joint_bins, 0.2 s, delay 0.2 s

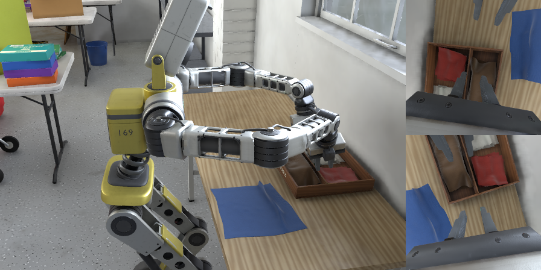R joints 97 30 -101 78 -78 63 -47, 568 -97 160, 20 31 -93, 98 0 21, 32. L joints 86 19 -83 73 84 -76 -38, 568 35 162, 20 -24 -95, -98 0 -21, 32. Torso joints 321. Base. Camera 96 -1192 866, 6 88 -47, 100 -7 0

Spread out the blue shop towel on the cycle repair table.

127 127 128 127 128 128 127 74 128 127 128 126 128 128 127 74 128 106 129 115
